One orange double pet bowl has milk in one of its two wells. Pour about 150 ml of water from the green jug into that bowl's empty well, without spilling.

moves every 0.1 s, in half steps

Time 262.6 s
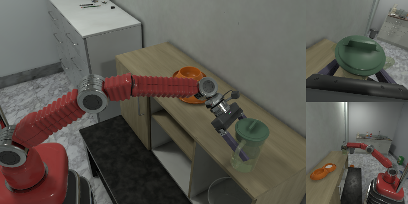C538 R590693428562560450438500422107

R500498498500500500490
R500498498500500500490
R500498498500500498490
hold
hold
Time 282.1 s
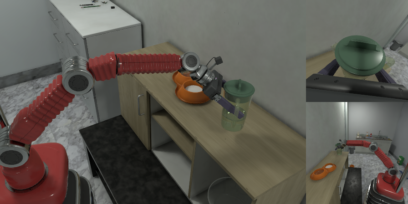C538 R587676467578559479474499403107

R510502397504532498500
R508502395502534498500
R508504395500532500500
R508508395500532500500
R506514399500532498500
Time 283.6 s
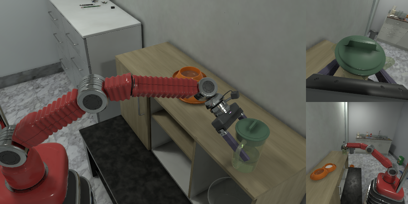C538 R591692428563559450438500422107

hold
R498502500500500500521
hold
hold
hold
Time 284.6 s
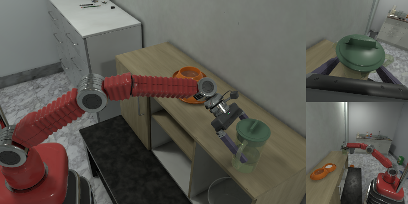C538 R591693429563559450438500422128

R470472522
R457460536
R447452544
R442448547
R438446549
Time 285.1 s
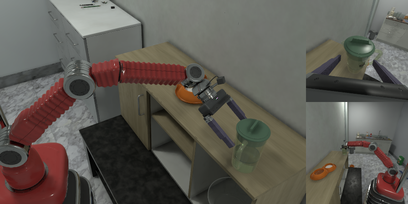C538 R578682439564559450438500422128

R439448545
R445452543
R457462534
R472474524
R485486509
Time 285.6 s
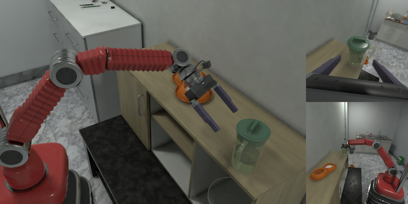C538 R567673447563559450438500422128

hold
R498496500
hold
hold
hold
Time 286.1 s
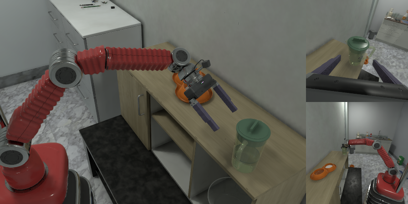C538 R567673448563559450437500422128

hold
hold
hold
hold
hold
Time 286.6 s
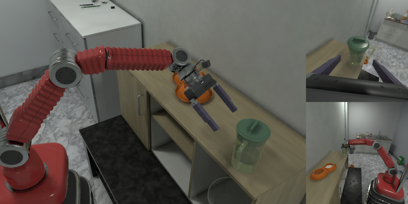C538 R567673448563559450438500422128

hold
hold
hold
hold
hold
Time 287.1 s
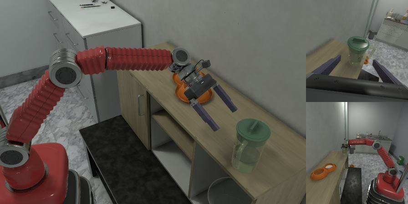C538 R567673448563559450438500422128

done
